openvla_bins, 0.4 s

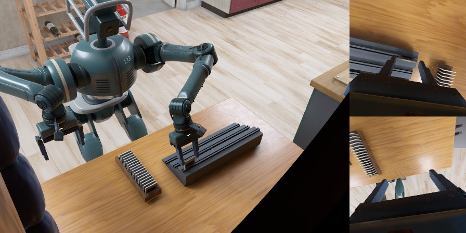R -362 104 1026, -3 75 66, -82 36 -45, 110. L 54 155 1174, 17 89 41, -81 36 -45, 59. Base. Camera 1772, 3 -75 -66

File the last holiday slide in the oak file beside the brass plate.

128 128 128 128 128 128 255 128 134 133 128 128 128 137 128 128 128
